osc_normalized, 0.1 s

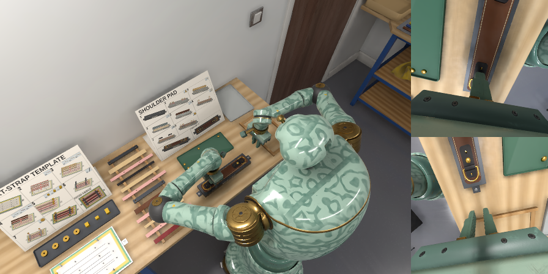R 362 -151 100, 0 0 -100, 100 -1 0, 18. L 365 127 48, -1 1 -100, -100 1 1, 0. Base. Camera -77 474 1277, 44 -32 -84, -62 -78 -3

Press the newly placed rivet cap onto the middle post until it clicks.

[0.000, 0.000, 0.000, 0.000, 0.000, 0.000, 0.67, 0.005, 0.003, 0.034, 0.000, 0.000, 0.000, 0.67, 0.000, 0.000, 0.000]
